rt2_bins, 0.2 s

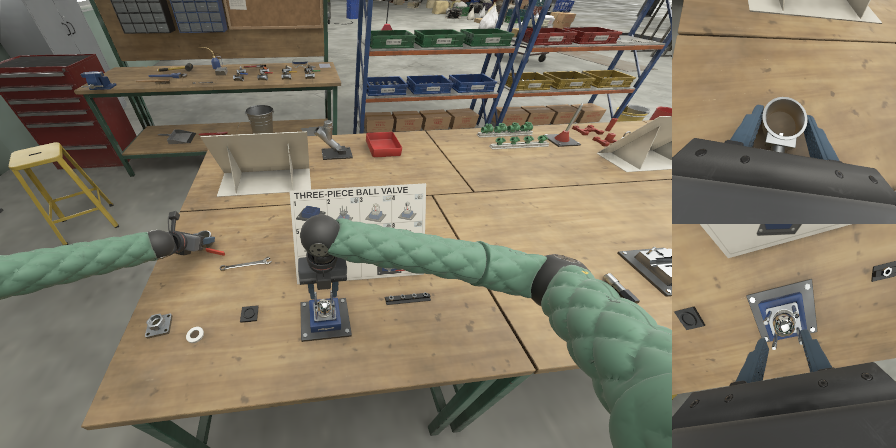R 567 35 138, 0 0 -100, 11 -99 0, 46. L 872 484 29, 75 -19 -63, -25 -97 0, 56. Base. Head 0 42. Camera 148 5 764, 74 0 -68, 0 -100 0

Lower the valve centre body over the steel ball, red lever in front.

0 128 128 128 128 128 128 149 128 128 128 128 128 128 154 128 128 128 128 128
